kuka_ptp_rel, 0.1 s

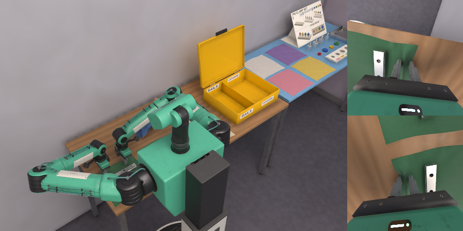R joints 85 9 -107 95 83 -72 -2, 503 61 13, 0 0 -100, -100 0 0, 21. L joints 87 45 -111 113 78 -69 -19, 503 199 13, 1 -1 -100, 100 0 1, 22. Torso joints 617. Base. Camera -689 591 1519, 59 -44 -67, -61 -79 -1

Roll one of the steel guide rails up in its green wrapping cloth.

R: PTP_REL {A1 -0.01, A2 0.02, A3 -0.01, A4 0.14, A5 -0.08, A6 0.02, A7 0.13}
R: GRIP(17.8)
L: PTP_REL {A1 -0.08, A2 0.03, A3 -0.02, A4 0.11, A5 -0.07, A6 0.03, A7 0.10}
L: GRIP(17.1)
